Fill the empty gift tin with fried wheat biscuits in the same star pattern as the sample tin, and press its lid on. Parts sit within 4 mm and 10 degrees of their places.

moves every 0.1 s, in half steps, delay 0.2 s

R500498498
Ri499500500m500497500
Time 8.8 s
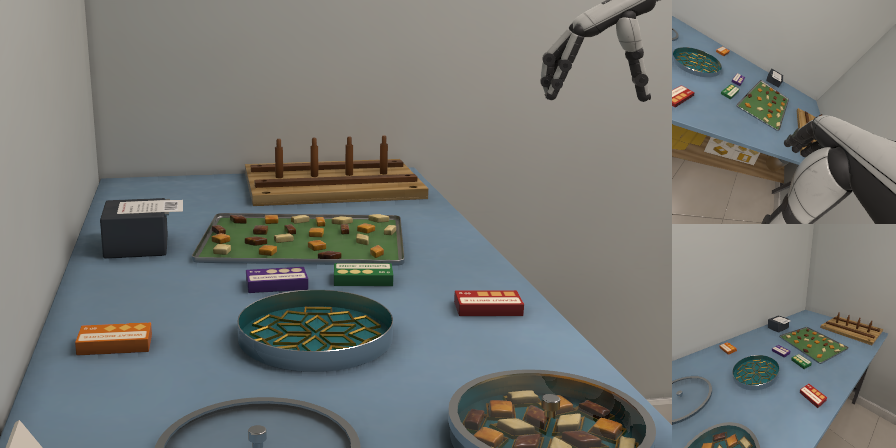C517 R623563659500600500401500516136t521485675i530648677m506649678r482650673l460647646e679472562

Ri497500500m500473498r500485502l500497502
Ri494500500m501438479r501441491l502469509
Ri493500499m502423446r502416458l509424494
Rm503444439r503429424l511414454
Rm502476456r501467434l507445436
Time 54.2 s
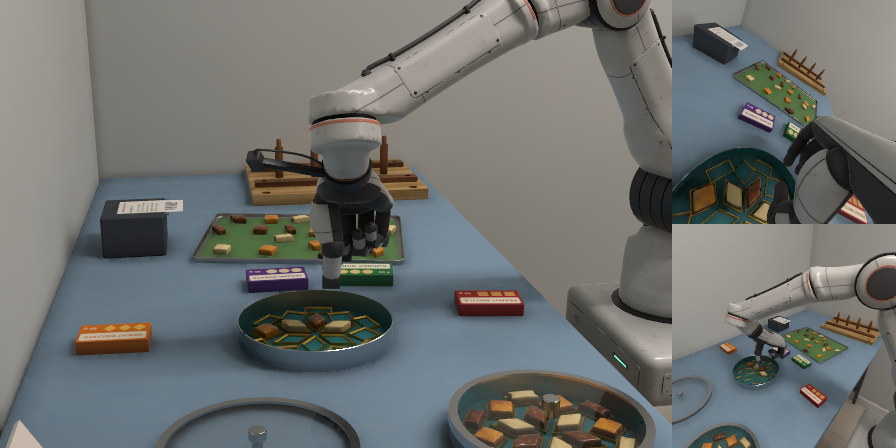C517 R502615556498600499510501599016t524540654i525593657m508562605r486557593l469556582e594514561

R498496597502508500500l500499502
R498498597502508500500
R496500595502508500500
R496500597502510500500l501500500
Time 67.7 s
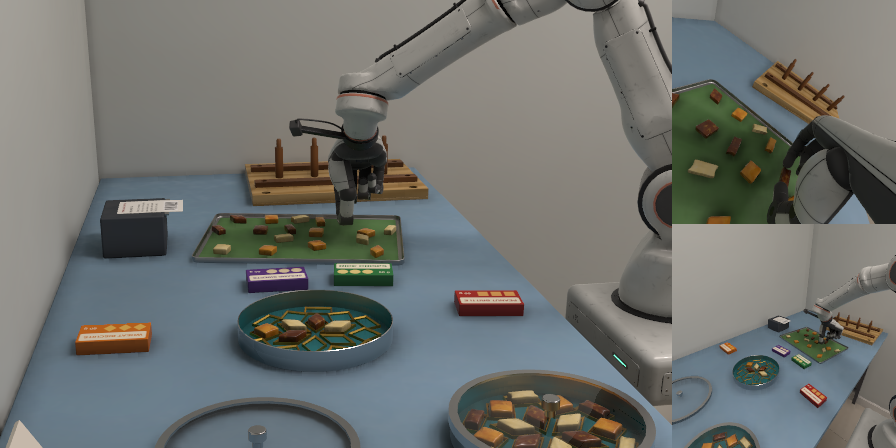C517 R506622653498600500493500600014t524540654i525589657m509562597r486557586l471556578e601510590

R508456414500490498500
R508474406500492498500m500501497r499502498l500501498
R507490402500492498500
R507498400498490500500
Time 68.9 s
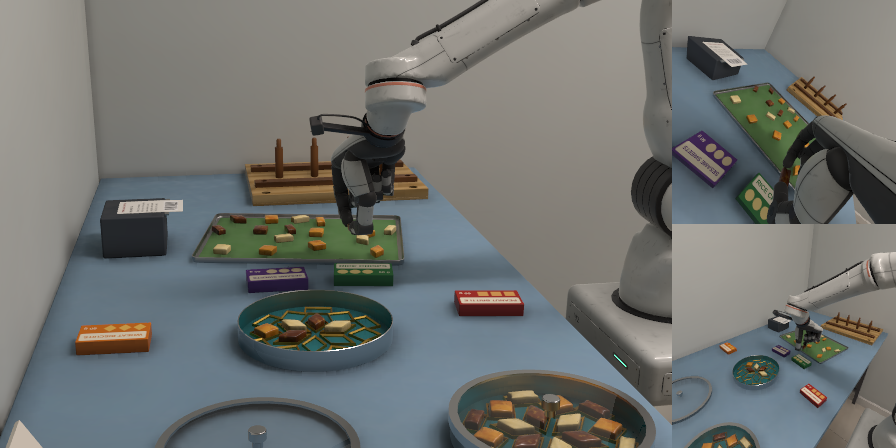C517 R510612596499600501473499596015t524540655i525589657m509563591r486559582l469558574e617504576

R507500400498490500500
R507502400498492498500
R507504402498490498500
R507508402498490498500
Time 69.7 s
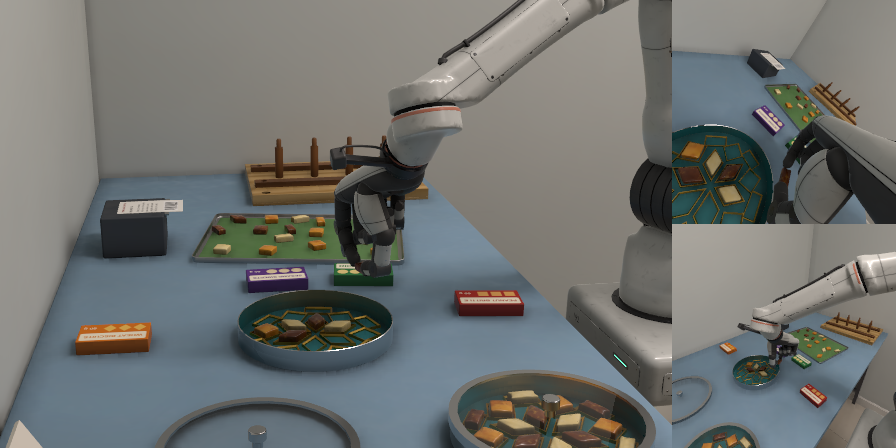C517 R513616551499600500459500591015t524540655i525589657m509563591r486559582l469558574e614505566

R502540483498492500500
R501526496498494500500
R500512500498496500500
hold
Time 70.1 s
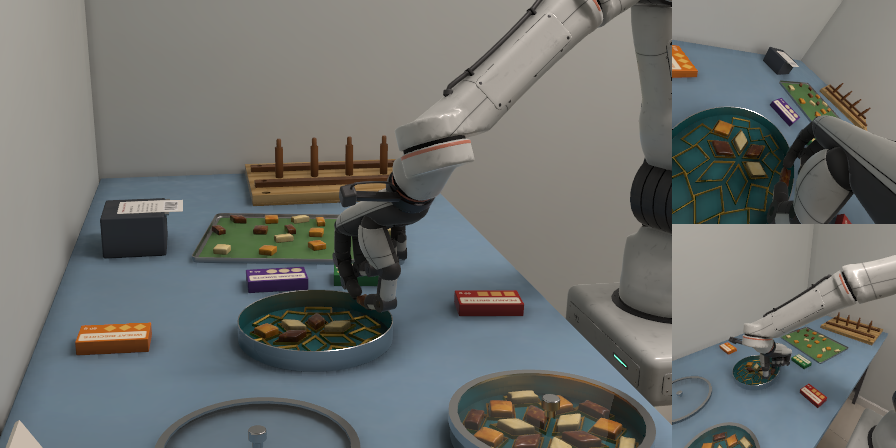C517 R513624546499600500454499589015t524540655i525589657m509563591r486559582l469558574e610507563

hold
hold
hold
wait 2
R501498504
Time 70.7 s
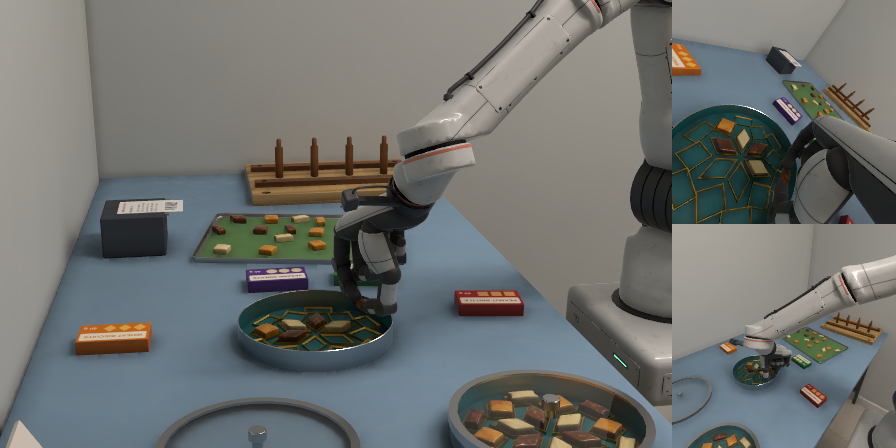C517 R513624546499600500453500588015t524540655i525589657m509563591r486559582l469558574e610507563

hold
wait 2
R502508502498502500500t500502499i500498499
R502514502498506498500t500501500i500499500
Rt500499500i500501500
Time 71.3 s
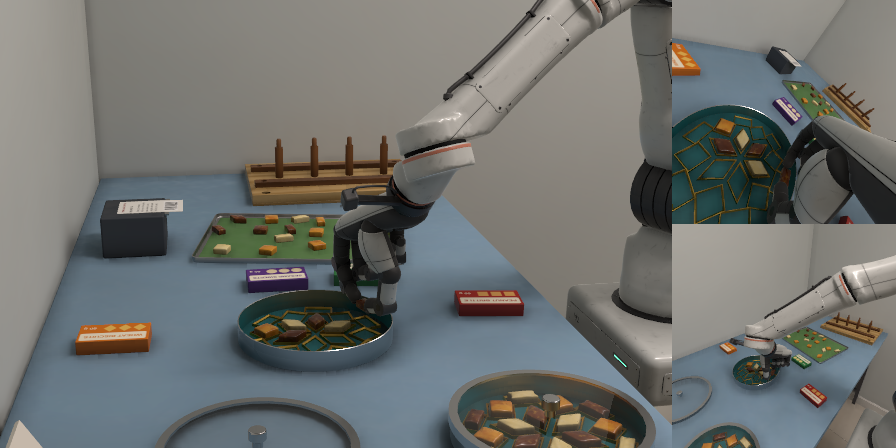C517 R513624546499600499453500588015t524540655i525589657m509563591r486559582l469558574e610507563

R500502502t500498500i500502500
Rt500497500i500503500
R500498502t499495500i499507500m500499505r500499503l500498503
R500488502t500497500m500500509l501497504
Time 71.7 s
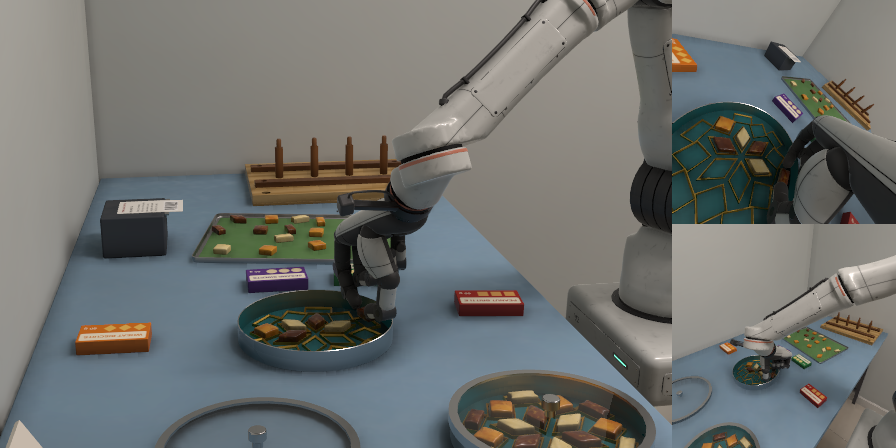C517 R513626546500600499456501590016t524539655i525590657m509563591r486559582l469558574e609507563

R499476506t500499500m500499510r501496505l501498508
R498460517m500500508r500497505
R495450532t500503500i500498500m500500505r500498504l500500505
R488452558r500500503
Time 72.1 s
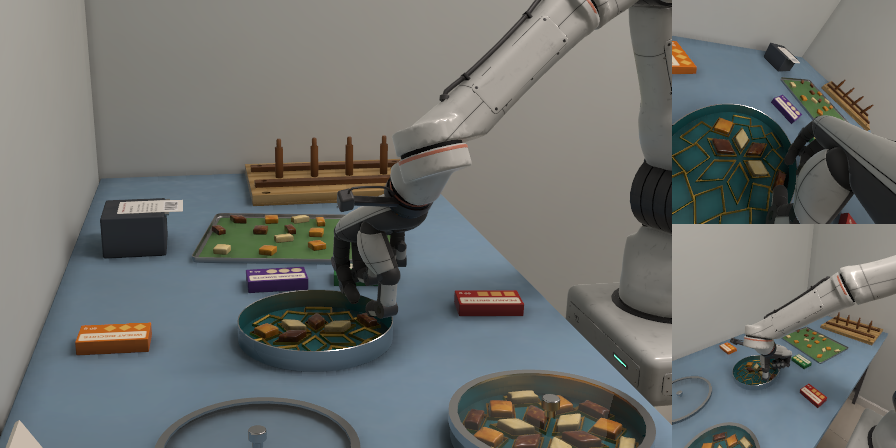C517 R513623547500600499456501590022t524536655i524597657m509562601r486556587l470555580e611506565

R483462581m500500502r500500502l501500502
R478478599r500501502l501500501
R476488607r500501502
R475496612r500501502
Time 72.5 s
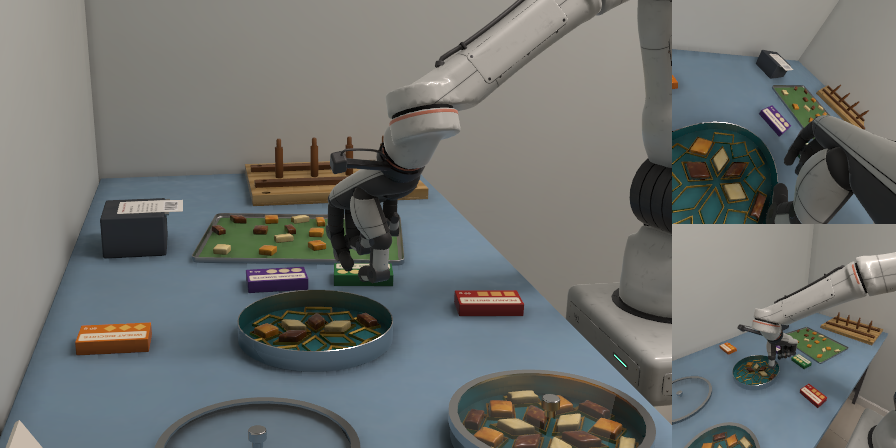C517 R510614560500600498456502590019t524538655i524595657m509562605r486556591l470555584e616504570

R477498609r500501502
R477500609
R476498607503500503500
R475500610
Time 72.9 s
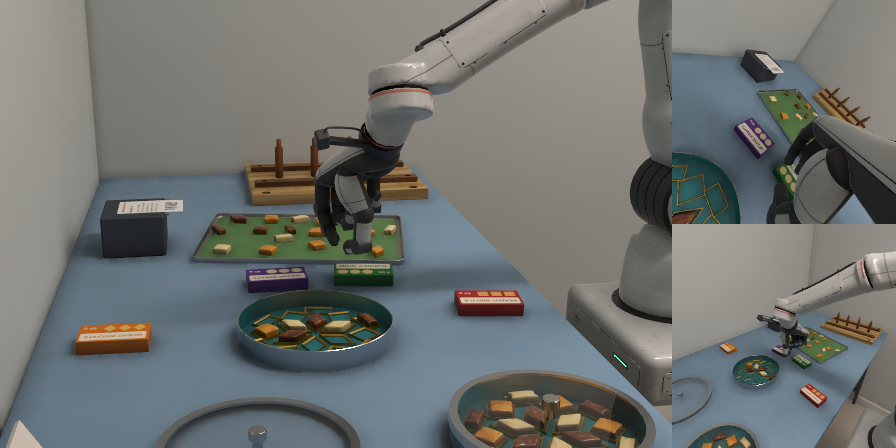C517 R505613581501600498455502589018t524539655i524595657m509561605r486557593l470555584e616504574

R475500610502500502500
R475504610
R476508607
R478520599
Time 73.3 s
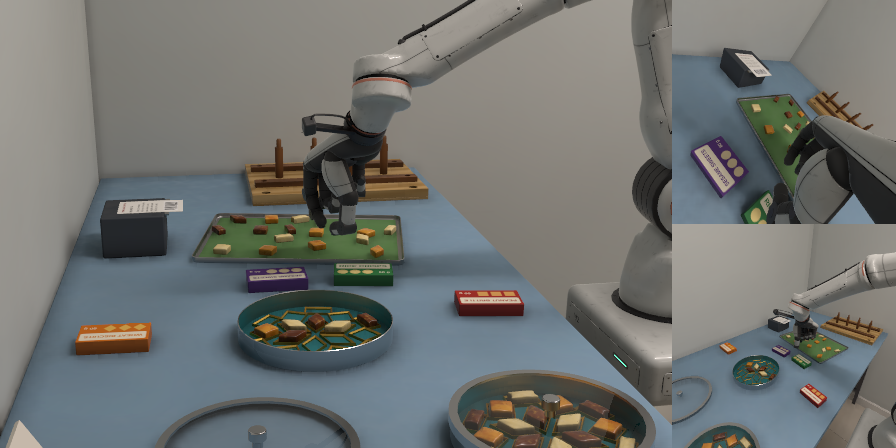C517 R499613608500600498455502589019t524539655i524595657m509561605r486557594l470555584e611505579

R480534586
R486546558503500503500
R491548535
R497538515
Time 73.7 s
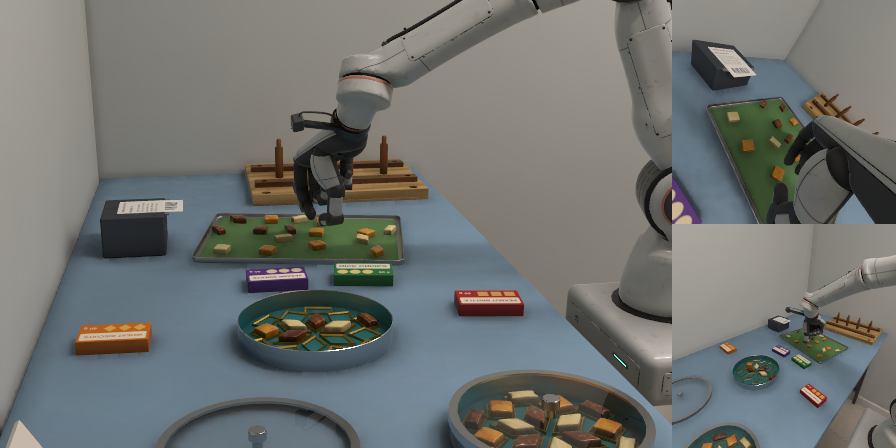C517 R494619628500600498455502589019t524539654i524595657m509562605r486557594l470555584e604508584

R501526504502500502500
R502512500
hold
hold
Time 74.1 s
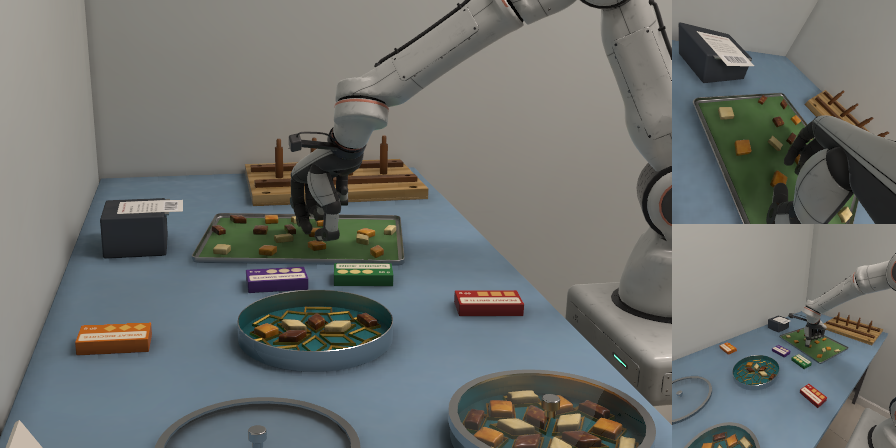C517 R494626631500600499455501589019t524539654i524595657m509562605r486557594l470555584e600509585

hold
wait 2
R502498498
hold
hold
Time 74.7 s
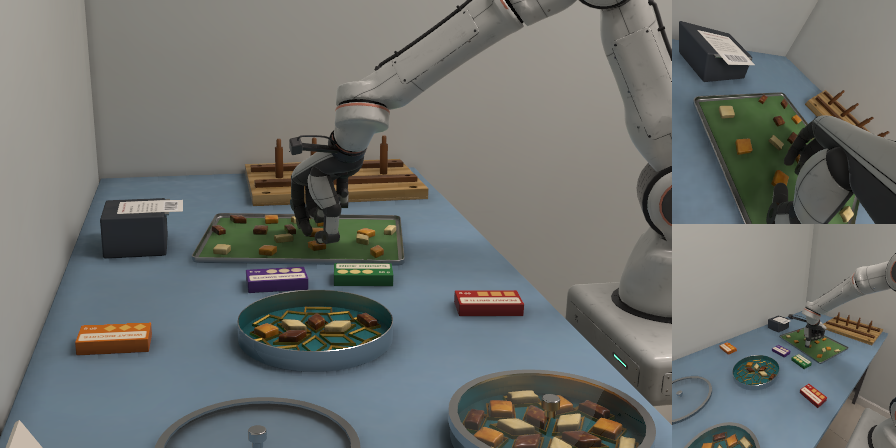C517 R494626631499600499455501589019t524539654i524595657m509562605r486557594l470555584e600509585

hold
R502508500
R500516500t501502500i501497500
R500518500t501505500i501495500
R502510500i501495500
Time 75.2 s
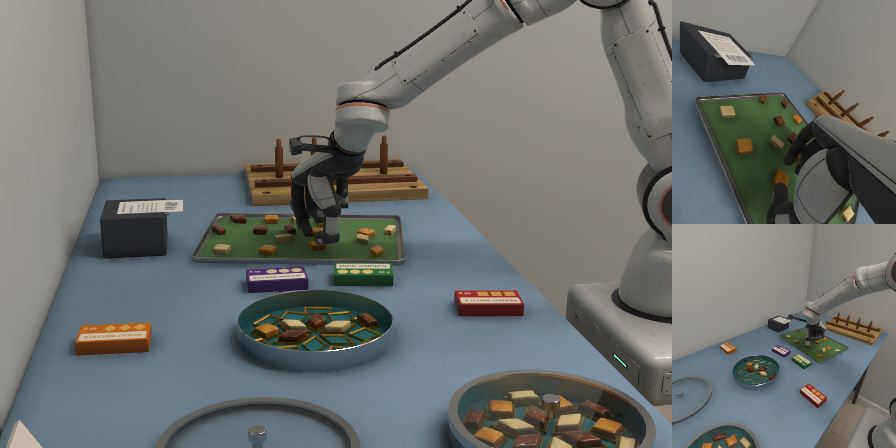C517 R494628631499600499455501589018t524539654i524595657m509562605r486557594l470555584e599510585

Rt500503500i500495500
Ri500495500
Rt499501500i500495500
Rt500502500i501494500
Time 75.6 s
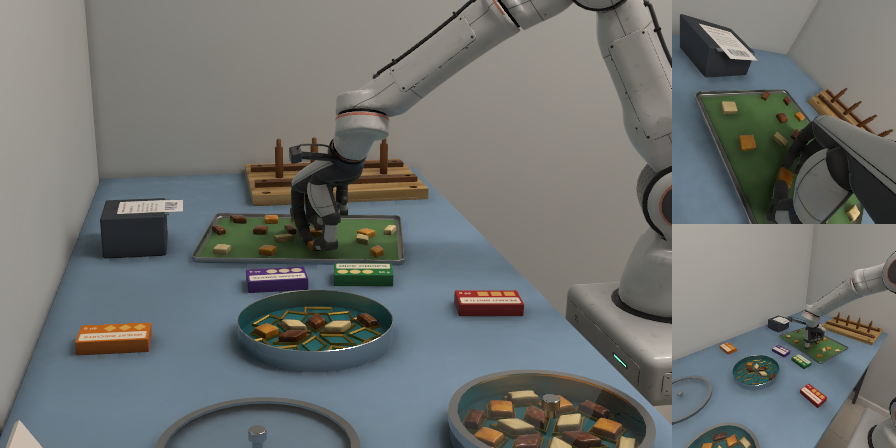C517 R493630631499600499455501589011t525543655i525589657m509562605r486557594l470555584e599510585

Rt500504500i501494500
Rt500500499i500499499
Rt500503498i500497497m500500498r500500498l500500498
R502490500t501504498m500499495r500500496l501500496
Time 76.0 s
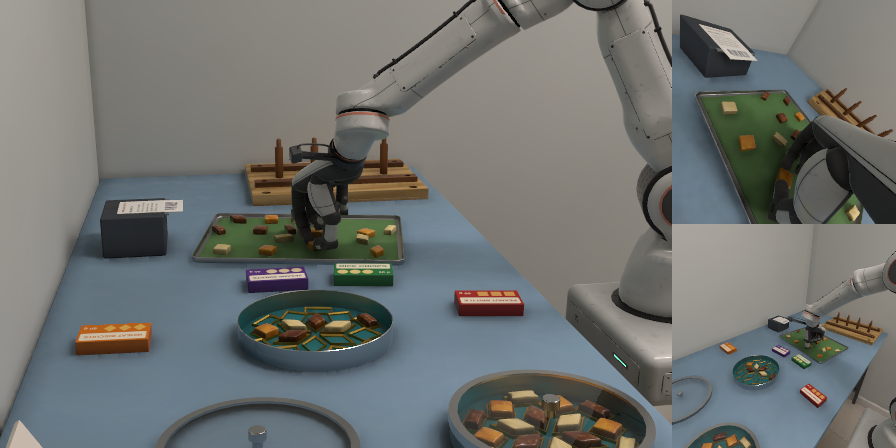C517 R493630631499600499455501589008t524544655i525585658m509562605r486557594l470555584e599510585

R502476498t501505498i501496498r500500496
R502456489500502502500m500500495r500500496l501501496
R505444476502506502500m500500495r500500496l501501496
R508442451502508502500r500500496
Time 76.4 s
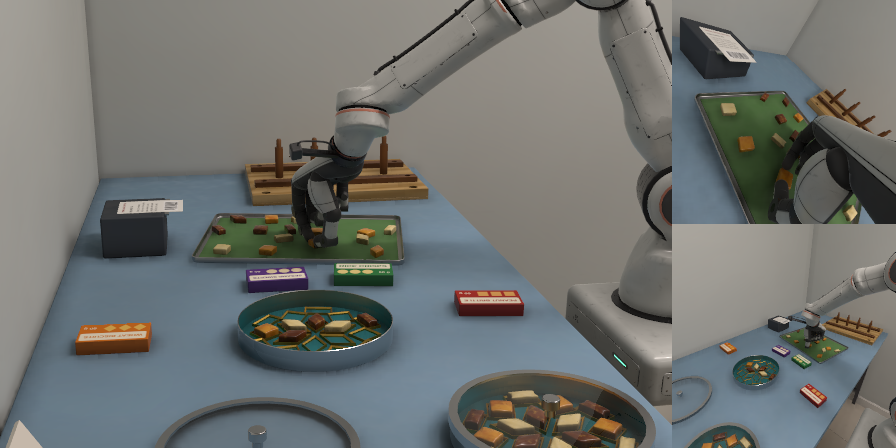C517 R494628631499600499455500589008t524543655i525585656m509561601r486557590l470556581e600510585

R511448426502508500500m500500496r499501496l500501497
R513464409502506500500m500501496r499501497l500501497
R513480401500506500500
R515494401500508498500m500501497r500502498l500501498
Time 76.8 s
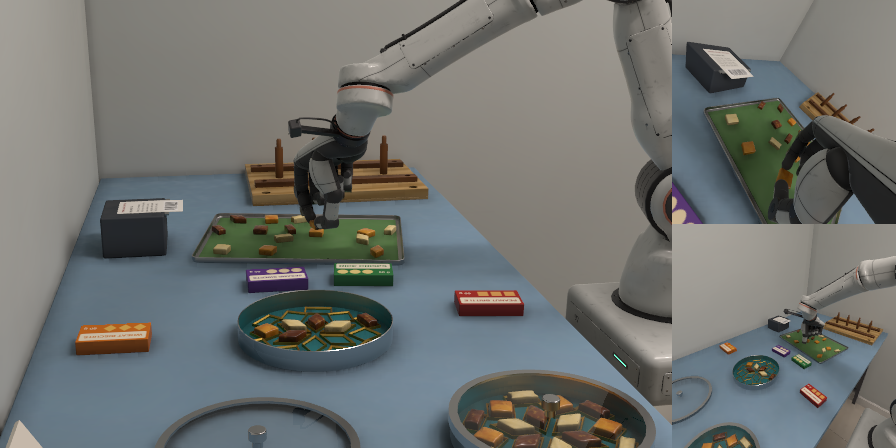C517 R495615618498600501460498592008t524544655i526585656m509561595r486557585l470557576e608506580

R515498401500508498500
R514500397500506500500
R515500399500506500500i500496499m500501499r499502499
R514500397500506498500
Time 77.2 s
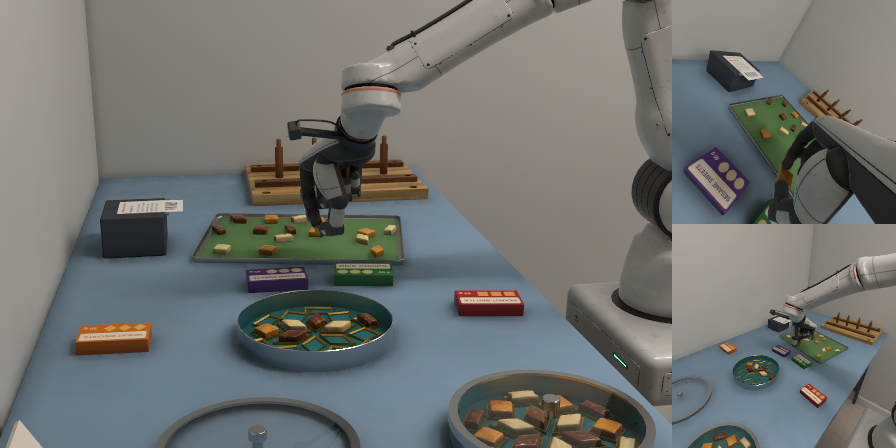C517 R498613597497600502465497594009t524544655i526585657m509562592r486559583l469558574e609506574

R513500399500506498500
R515504399500508498500
R515508401500508500500
R514516403500506500500
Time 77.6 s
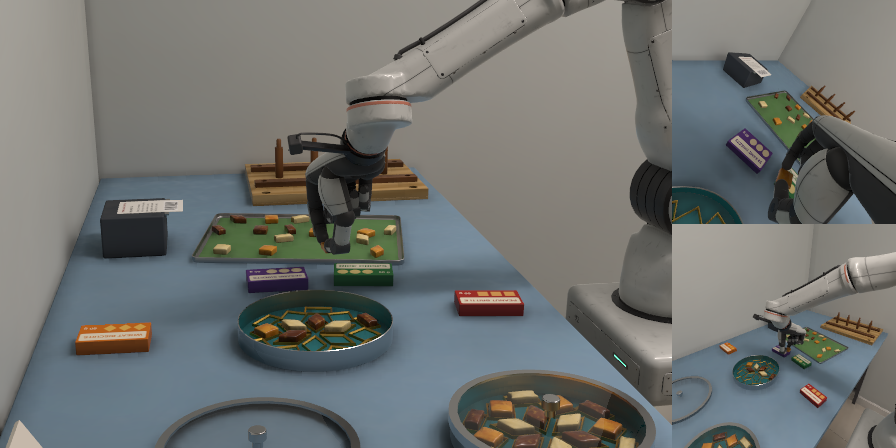C517 R501613575497600504470495595009t524544655i525585657m509563591r485560582l469558574e607507568

R513526411500506498500
R510538432500506498500
R506544454500506500500
R504536479498508500500
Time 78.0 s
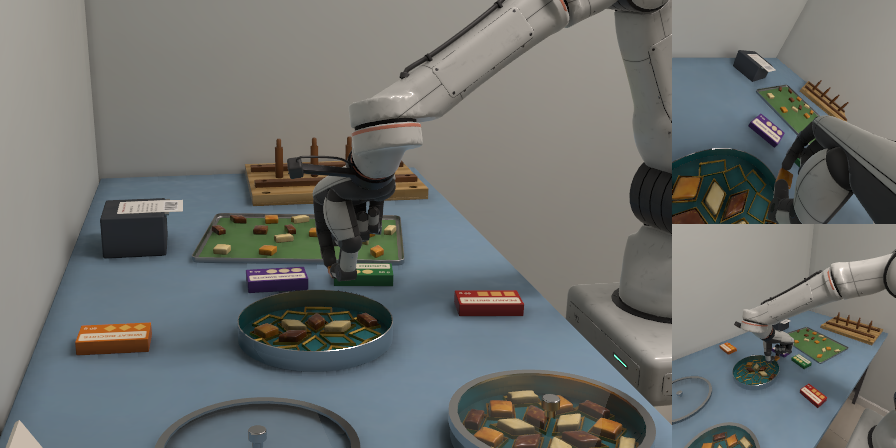C517 R503617557497600506475494597009t524544654i525585657m509563591r485560582l469558574e603509563

R503524493498506500500
R502512500
hold
hold
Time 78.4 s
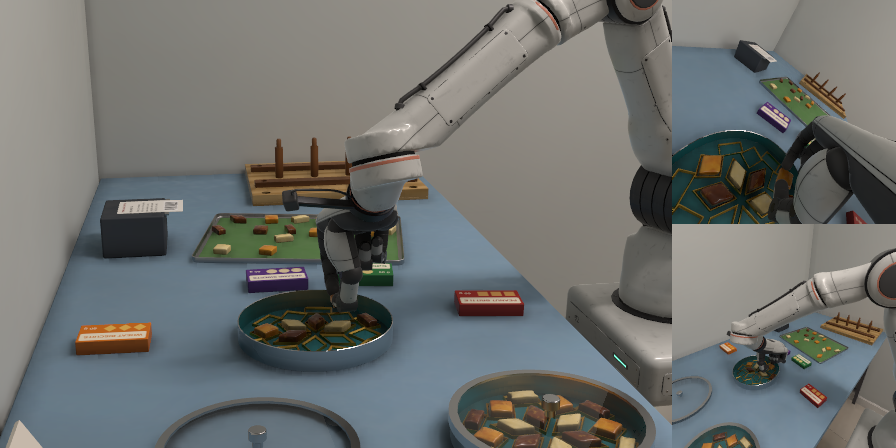C517 R504625551497600506480493598009t524544655i525585657m509563591r485560582l469558574e597513558

hold
R502498502500502500500
Rt500504499
R500506502500498498500t500501500i500499500
R501512504500494498500t500499500i500501500
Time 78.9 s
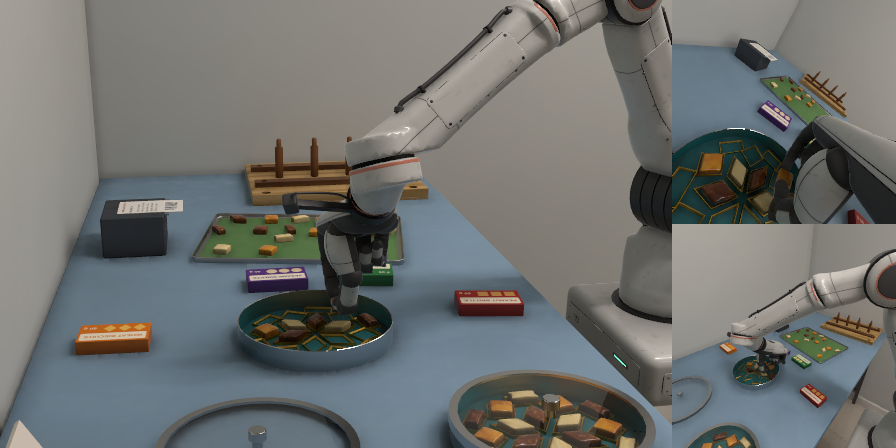C517 R504625551497600506481493598009t524544655i525585657m509563591r485560582l469558574e597513558

R501510504t500498500i500502500
Rt500497500i500503500
Rt500497500i499504500
R502496502t500495500i499508500m500499502r500499502l500499502
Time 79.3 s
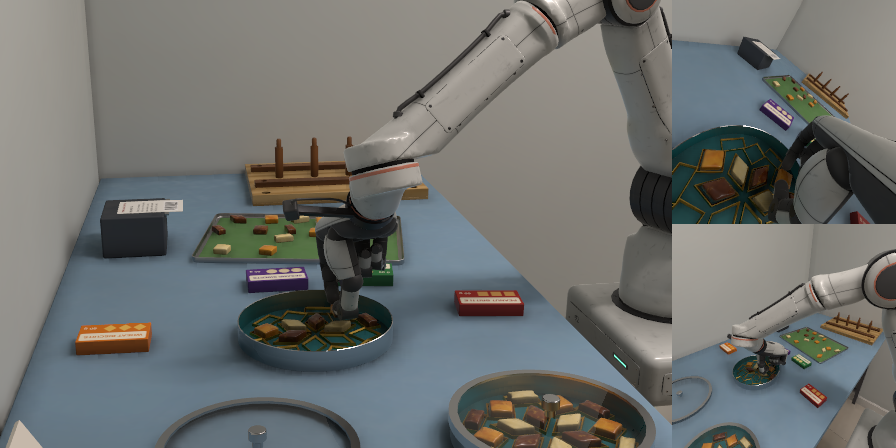C517 R504627551498600506478494597010t524543655i525585657m509563591r485560582l469558574e597513558

R500488502t500498500i499509500m500499507
R501476504t501500500i499506500m500498510r501496505l501496505
R499458513498500502500t500502500i500501500m500500509r501497506l502497505
R495446526498502502500t500499500i500500499m499500507r500497505
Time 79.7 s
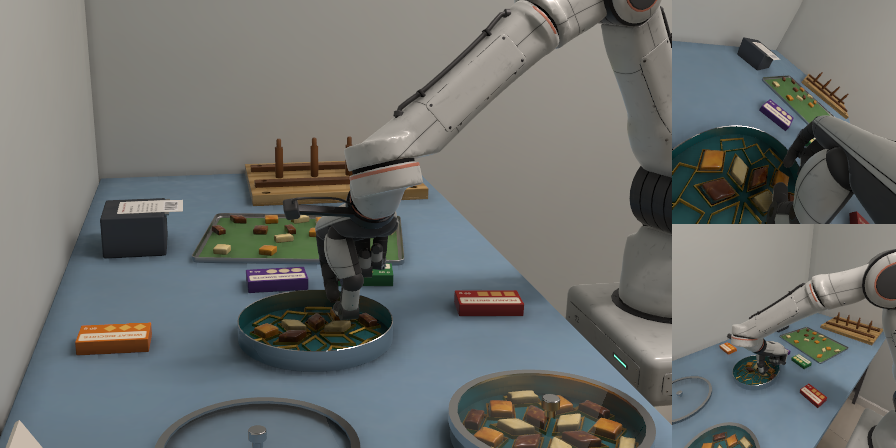C517 R504625551498600506478494597018t524539655i524594657m509562596r486559584l469557576e598513558

R489444552498502502500r500500503l501500502
R481452574497502505500m500500503r500500503l500500502
R479466591497502505500r500500503l500500502
R476480597499502504500l500500502
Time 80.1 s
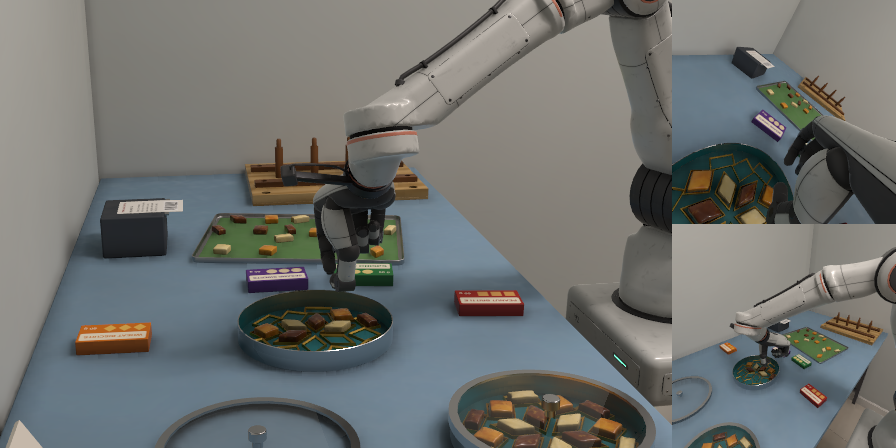C517 R502615559496600505479494598019t524538655i524595656m508562604r486556590l470555581e603509564

R473492600499502504500r499501502l500501502
R473498600499502504500
R473498602499504504500l500501502
R473498602501504506500r500500501
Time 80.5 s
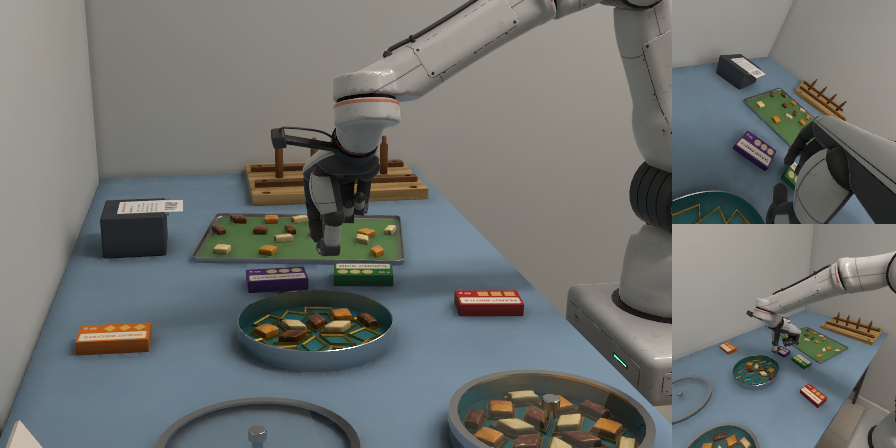C517 R496611579493600502480497598019t524538655i524595656m509562605r486557593l470555583e604508570

R475500602501502506500
R475500600499502506500
R473498602
R473498602501502504500
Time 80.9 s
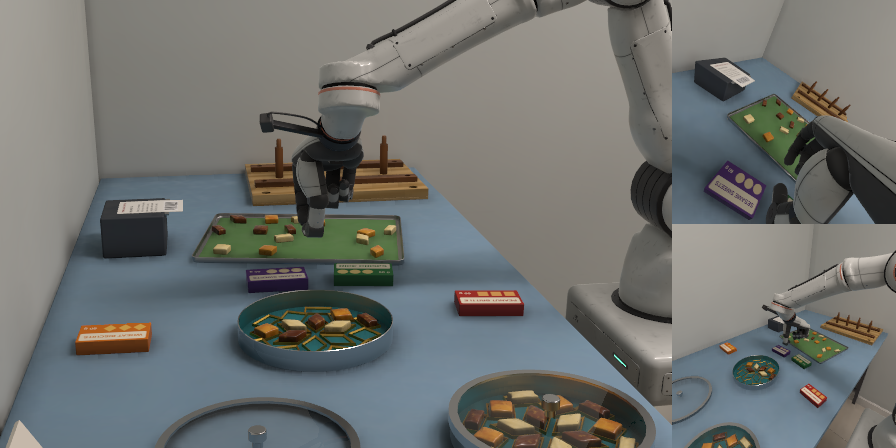C517 R490611601491600501482497598019t524538655i524595656m509562605r486557594l469556585e601509576

R473498602501502506500
R475500600499504506500
R473500600499504506500
R473500600
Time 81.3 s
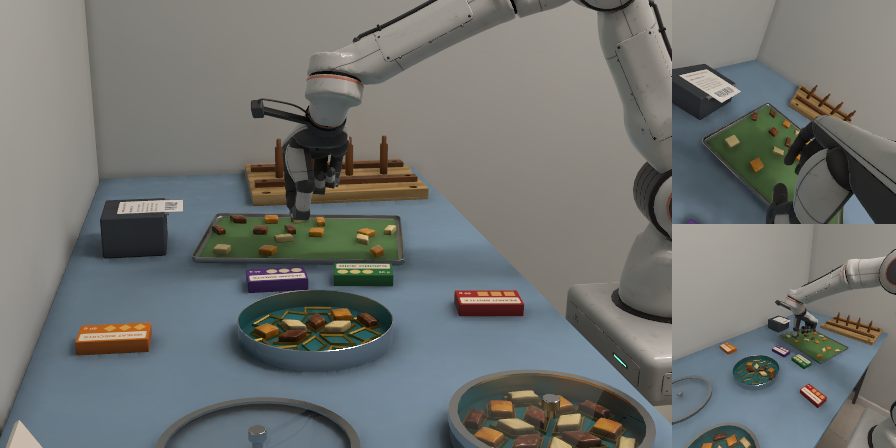C517 R485611620489599500483498599019t524538655i524595656m509562605r486557594l469556585e598510581

R473498602501502506500
R473500600499502506500
R473504600499502506500
R472510598501502506500
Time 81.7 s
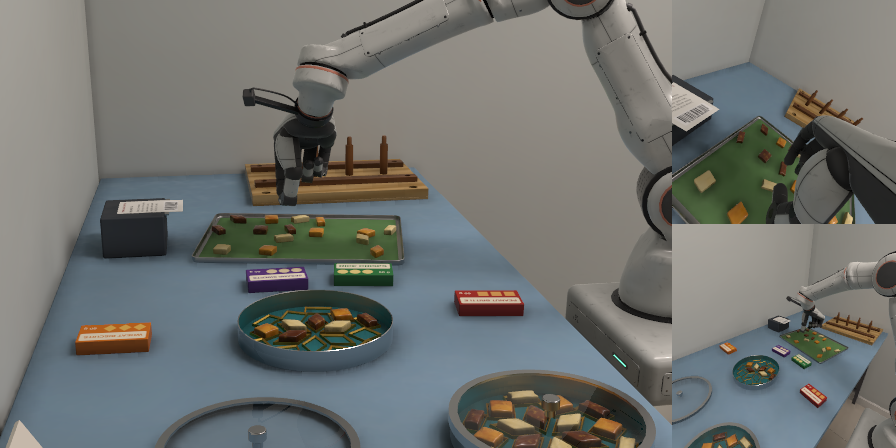C517 R479611642486599499485499599019t524538655i524595656m509562605r486557594l469556585e592514588

R476526589501504506500
R480542576499504506500
R487554552499502506500
R494552530501502506500
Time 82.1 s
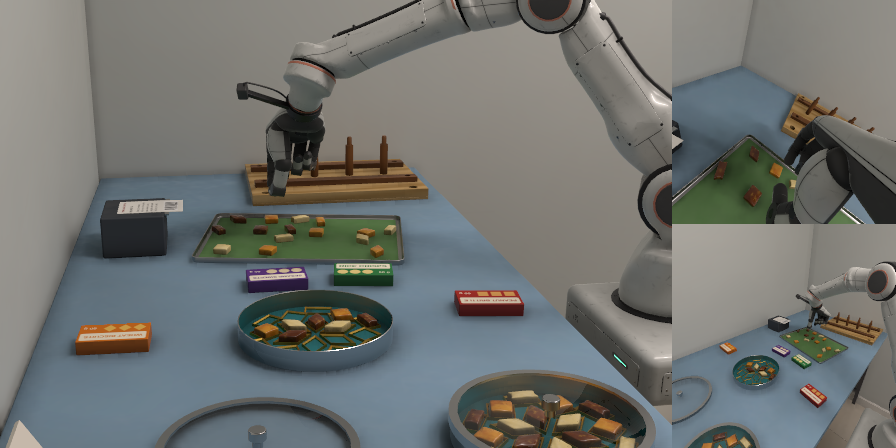C517 R472615665483599497487500599019t524538655i524595656m509562605r486557594l469556585e583522599

R498540511501502506500
R500526500501502506500
R502512498501502504500
hold
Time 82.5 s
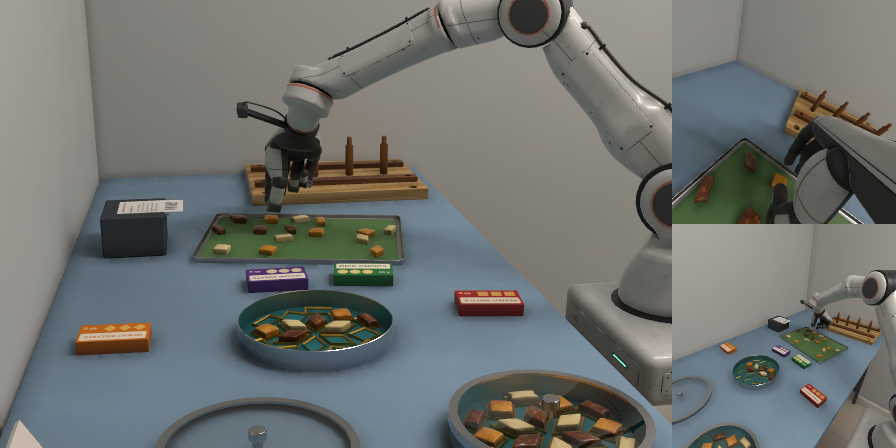C517 R470624671480598497488501599019t524538655i524595656m509562605r486557594l469556585e580525602

hold
hold
hold
R502506498
R500516498t500503500i500498501
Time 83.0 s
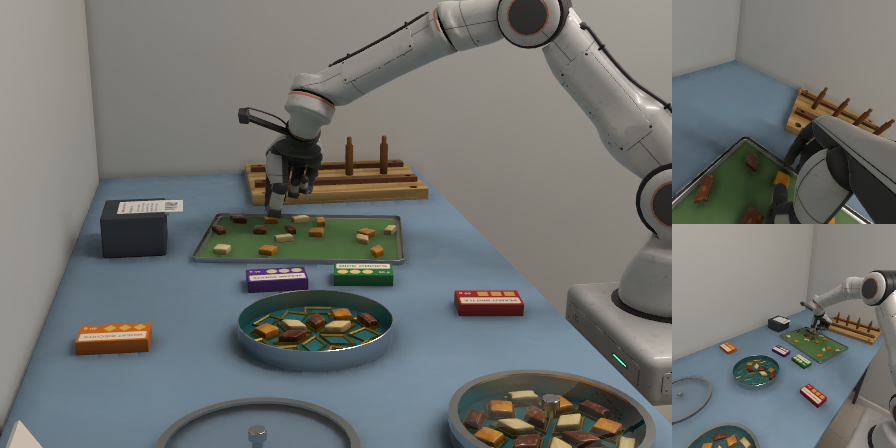C517 R470626671479598497489500599019t524538655i524595656m509562605r486557594l469556585e580525602

R500516500500498500500t500505500i500496501
R502510500i500495500
Rt500503500i501494500
Rt500502500i501494500
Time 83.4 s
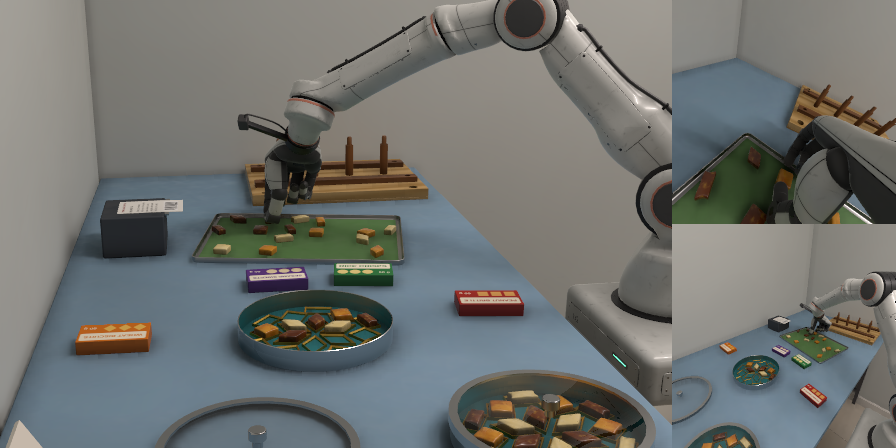C517 R470629671479598497488500599014t524542655i524592657m509562605r486557594l469556585e579526602

Ri501495500
Rt500502500i501494500
Rt500503500i500495500
Rt500500499i500499499
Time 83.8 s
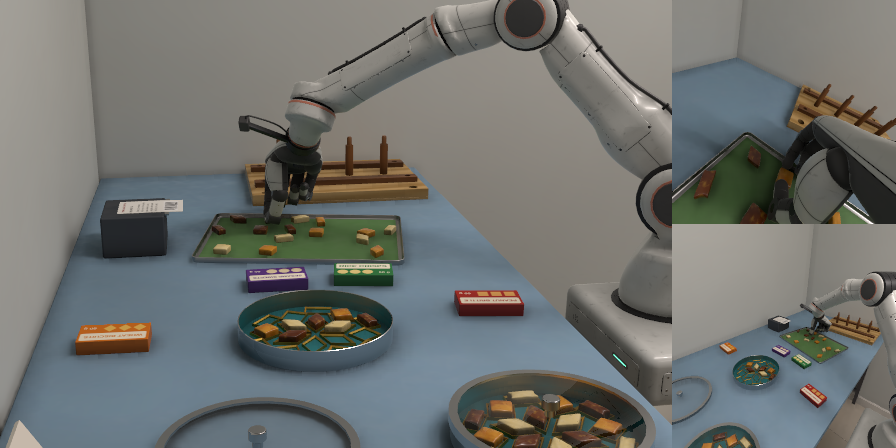C517 R470630671479598497488500599008t524544655i526585657m509562605r486557594l469556585e579526602

R502498500t500502498i500498498m500500498r500500498l501500498
R502488500t501503498i501497498m500499495r500500496l501501496
R502474498t501505498i501496498r500500496
R504454491500502502500m500500495r500500496l501501496
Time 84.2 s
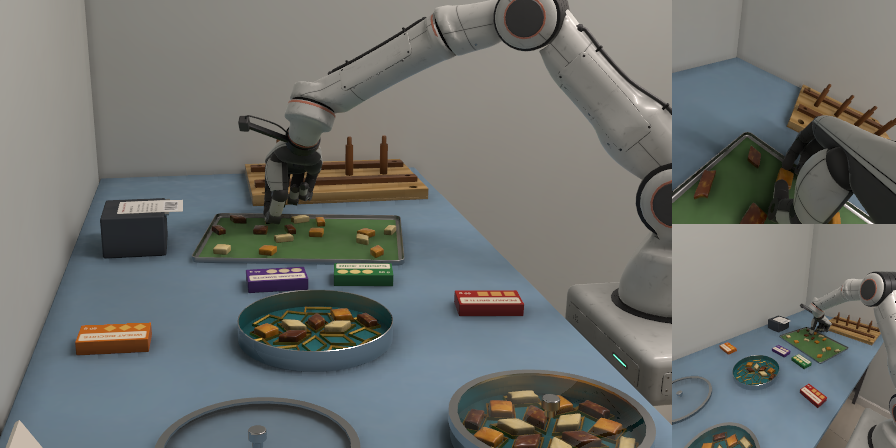C517 R470630671479598497488500599009t524543654i525585657m509562604r486557593l470556584e579526602

R504442479500506502500t500505499m500500495r500500496l501501497
R507434458500508500500r500501496l501501497
R510440434502508498500m500500496r500501496l500501497
R514454415502508500500m500501496r500501496l500501497
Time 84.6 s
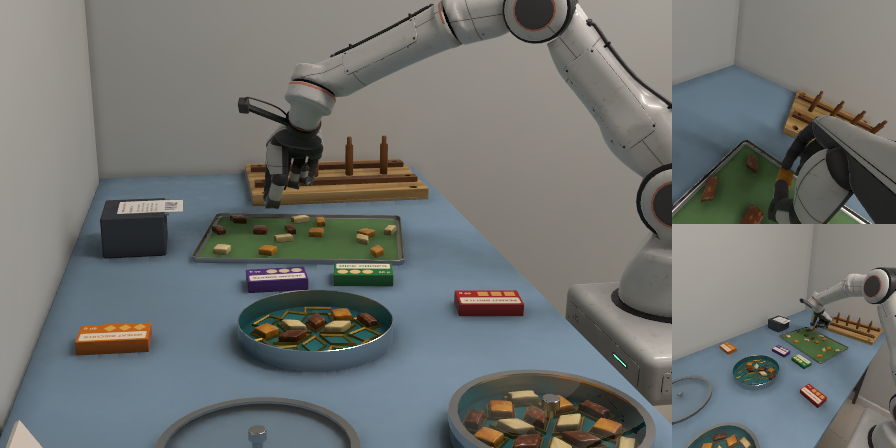C517 R471618667478597498492500600008t524544655i526585657m509561597r486557587l470557579e583522599

R514472405502508500500
R517488400500508498500m500501497r500501497l500501497
R517496400500508498500
R517500398500508498500m500501499r499502498
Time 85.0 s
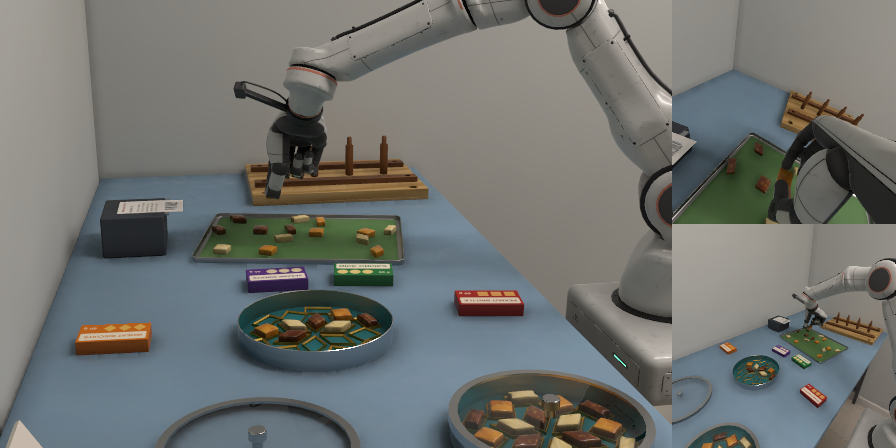C517 R473611647477597501498499600009t524544655i526585657m509562593r486558583l469559575e588516590

R515500399500508498500
R515500399500508498500
R517500398500508498500
R517500398500508500500
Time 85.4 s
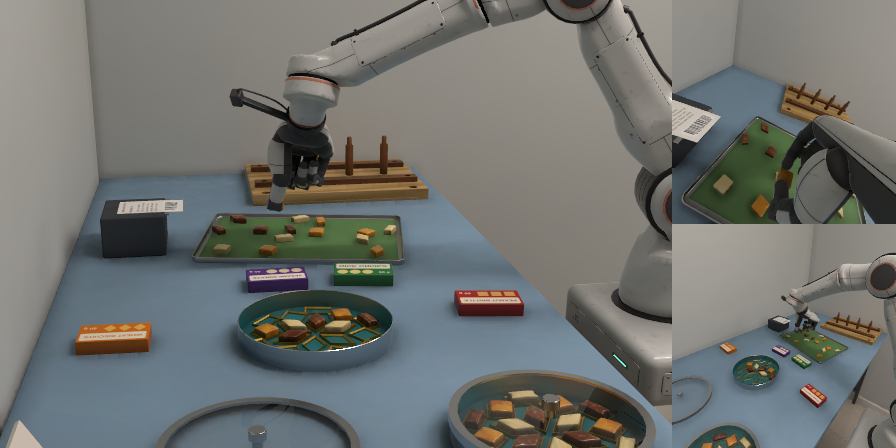C517 R476611626478597503504498600009t524544655i526585657m509563592r485560581l469559574e591514582

R515500399500508500500
R517500398500508498500
R517500398500508498500
R515500401500506498500
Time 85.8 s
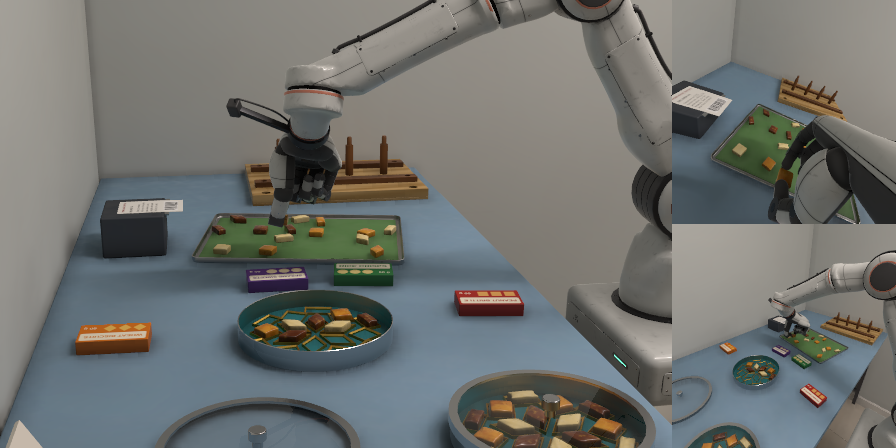C517 R479611607477597505510497599009t524544655i526585657m509563592r485560581l469559574e591513576

R515500399500506498500
R515500399500508498500
R517500398500508498500
R517504400500508498500
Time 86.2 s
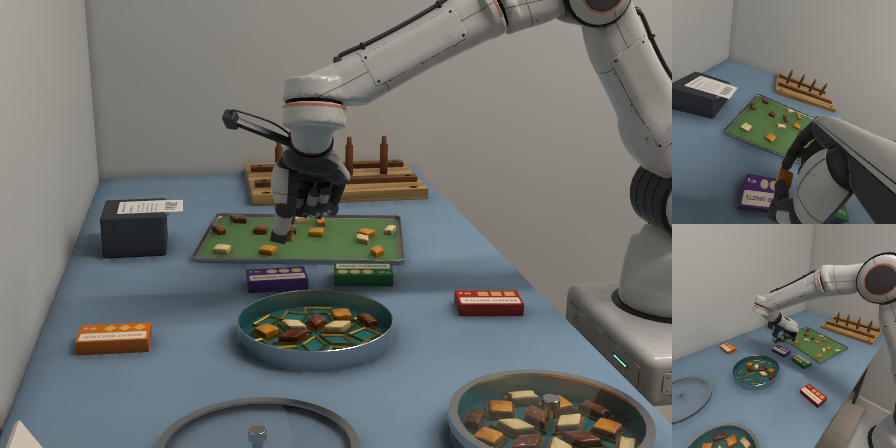C517 R482611583478597508517496599009t524544655i526585657m509563592r485560581l469559574e590515567

R515508401500508500500
R512522405500508500500
R512534415498508498500
R511546438498508498500
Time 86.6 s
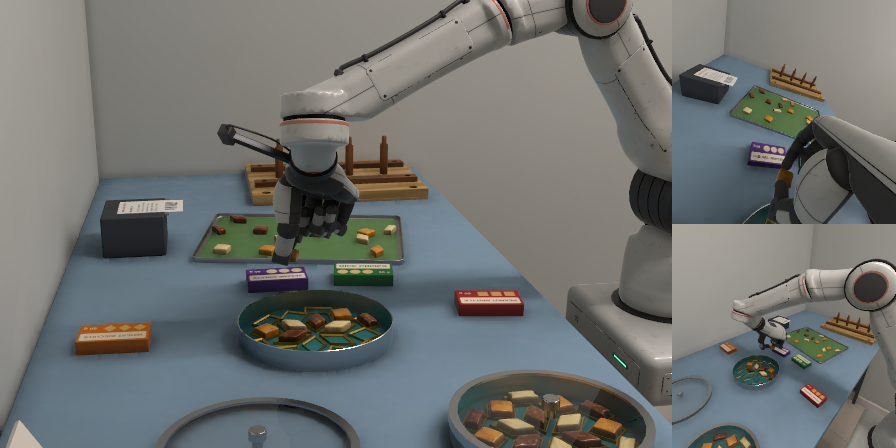C517 R485612564479597510522495597009t524544655i526585657m509563592r485560581l469559574e588517560

R506548464500506498500
R504540483500506498500
R501524494500506500500
R500510500
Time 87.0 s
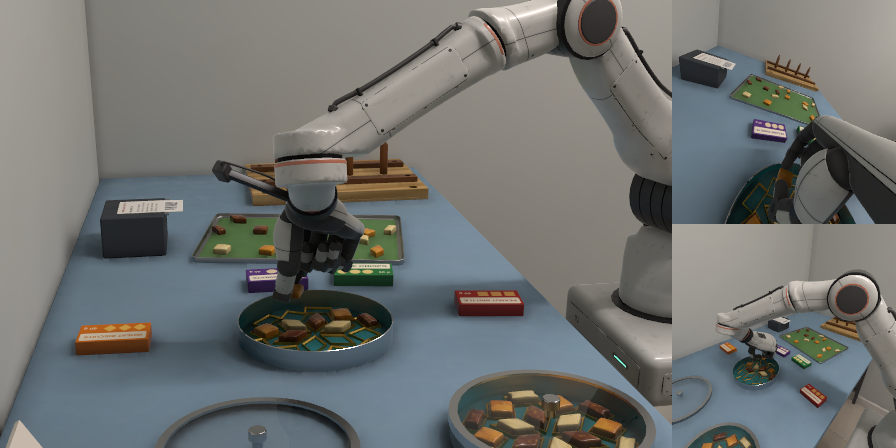C517 R487622552480597512528494596009t524544655i526585657m509563592r485560581l469559574e583523553

hold
R502498502498500500500
hold
Rt501504498i500497499
